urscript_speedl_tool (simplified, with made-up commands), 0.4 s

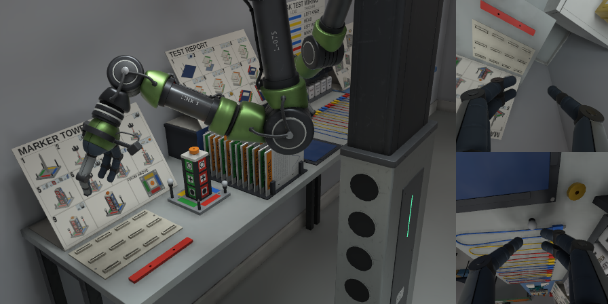R 256 665 1686, 24 93 29, -75 -1 66, 28, tips 0 -23 145, 12 22 146, -12 22 147. L -310 454 854, -29 95 11, -34 0 -94, 50, tips 0 34 145, 12 -33 147, -12 -32 146. Base. Camera 715, -3 43 90, 100 6 0

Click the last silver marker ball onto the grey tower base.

right: speedl(in_tool([0.000, -0.001, 0.002, 0.00, 0.00, -0.02]), a=5)
right: rq_move(200)
right: set_thumb([0.000, 0.000, 0.000])
right: set_index([0.000, 0.000, 0.000])
right: set_middle([0.000, 0.000, 0.000])
left: speedl(in_tool([0.001, 0.001, 0.000, 0.00, 0.00, 0.00]), a=5)
left: rq_move(154)
left: set_thumb([0.000, 0.000, 0.000])
left: set_index([0.000, 0.000, 0.000])
left: set_middle([0.000, 0.000, 0.000])
set_base([0.000, 0.000, 0.000])
